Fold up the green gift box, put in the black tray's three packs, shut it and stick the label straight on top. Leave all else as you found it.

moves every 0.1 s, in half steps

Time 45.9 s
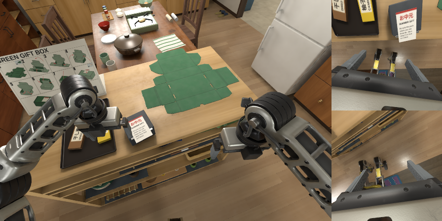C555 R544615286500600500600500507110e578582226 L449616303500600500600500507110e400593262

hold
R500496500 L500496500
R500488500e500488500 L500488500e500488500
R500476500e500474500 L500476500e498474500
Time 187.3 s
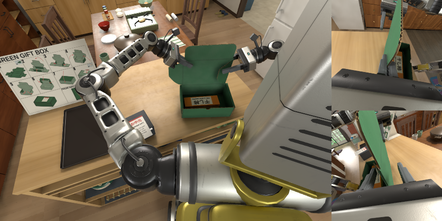C555 R557620390406534499500502600043e633610324 L524615390582558500500500400002e439587330

R491500485506500500500
R497500490
hold
hold
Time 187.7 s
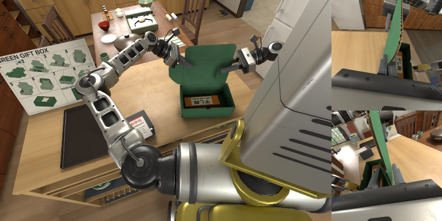C555 R557620389406534500500500600031e635611322 L524615390582558500500500400002e439587330

R498500500500502500469
hold
R500500500
hold
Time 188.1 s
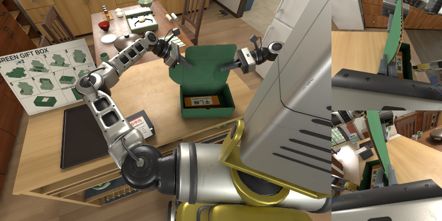C555 R556620389406534500500500600009e635611322 L524615389582558500500500400002e439587330

hold
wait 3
L498500500500498500538
hold
hold
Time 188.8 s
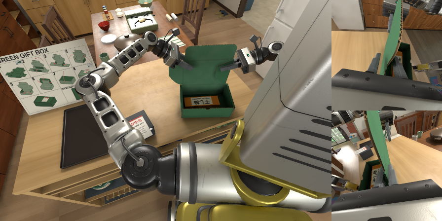C555 R556620389406534500500500600009e635611322 L524615389582558500500500400040e439587330

hold
L492500500
L474498500500500502500
L454496499500500506500
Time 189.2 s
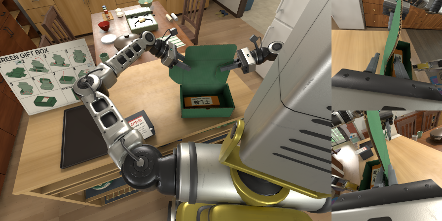C555 R556620389406534500500500600009e635611322 L520615389581559500500500400040e437587329

L436496496500500508500
L429504490500500508500e470490474
Re502496500 L431518484501500510500
L450522475
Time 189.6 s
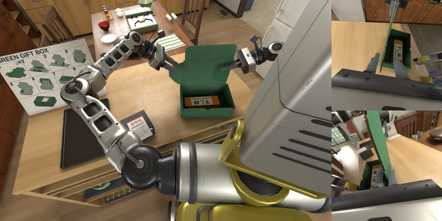C555 R556620389406534500500500600009e635611322 L506617387577564501501501400040e431585323

L476512461
L497504456498502502500
L511500455
L519500457
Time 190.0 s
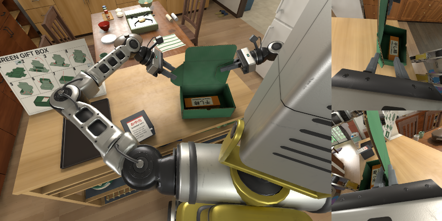C555 R556620388406534498498500600009e635610323 L505618378576565501501500400041e426586317

L526500462
L529500474500502500489
L531500488
L533498508500500500460
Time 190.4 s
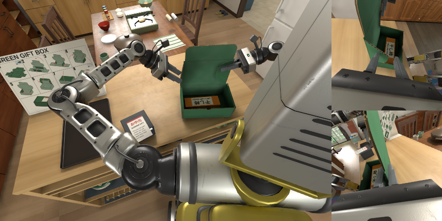C555 R557620388406534499499500600009e635610323 L511618374576565500500500400040e425586316

L534498532
R498500492510500501500 L528502528500500498500
R499502480524500501500 L516510497
R498506466538502500500 L504518470
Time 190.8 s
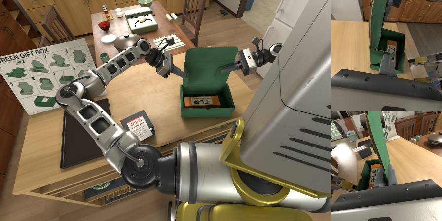C555 R557620386406534504500488599009e637612320 L515619376577564500500500400000e428586320

R497510454548500499500 L502526458
R497516450554500501500e547526445 L501534454
R499522450558498501500e543528441 L501542456e480506475
R499528452558498501500e533532442 L502546460
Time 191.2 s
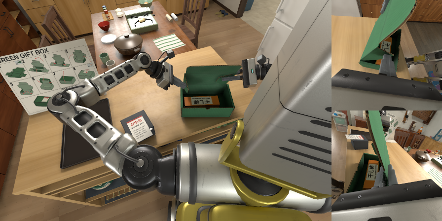C555 R557623376406529518501449586009e647617308 L515627366577564501501500400000e423588314

R499532454558498501500 L502550464
R498534460554498501500 L500550470
R498534466548498499500 L501546478
R499524478534498500500 L501532488
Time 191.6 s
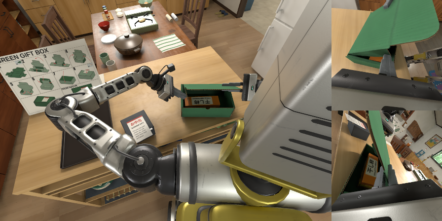C555 R557630368406521528500420560009e652625296 L515637361577564500500500400000e421591311

R497512490 L500514496
hold
L500500502
hold
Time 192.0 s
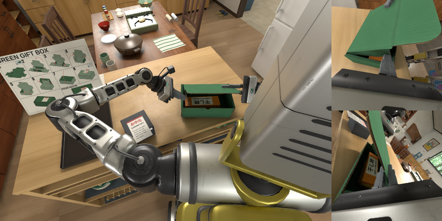C555 R557631367406520528500418557009e652627295 L515638360577564500500500400000e421592311

L494496500
L476486499
L456470501
L444448501
